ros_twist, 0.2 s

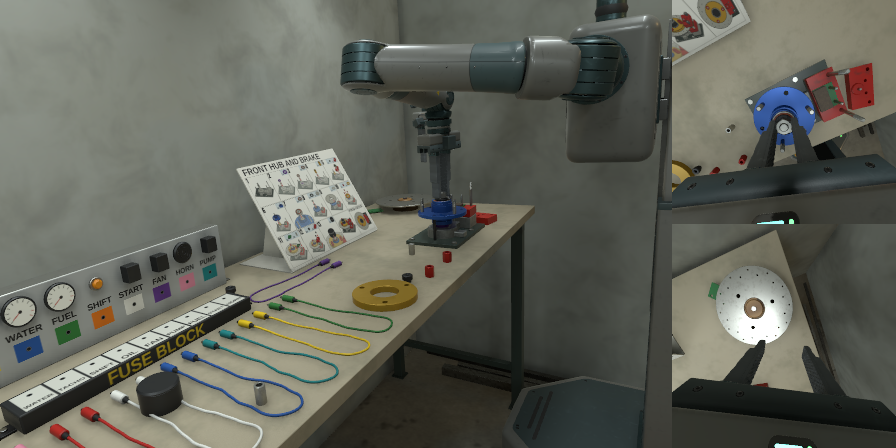R 631 -311 184, 0 0 -100, -50 -86 0, 69. L 449 68 134, 0 0 -100, -30 -95 0, 26. Base. Camera -61 1304 394, 56 -79 -24, -82 -56 -9

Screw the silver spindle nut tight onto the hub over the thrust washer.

right_twist: {linear: {x: 0.000, y: 0.000, z: 0.000}, angular: {x: 0.00, y: 0.00, z: 0.00}}
right_gripper: {position: 0.069}
left_twist: {linear: {x: 0.000, y: 0.000, z: 0.000}, angular: {x: 0.00, y: 0.00, z: -2.04}}
left_gripper: {position: 0.000}
cmd_vel: {linear: {x: 0.000, y: 0.000}, angular: {z: 0.00}}
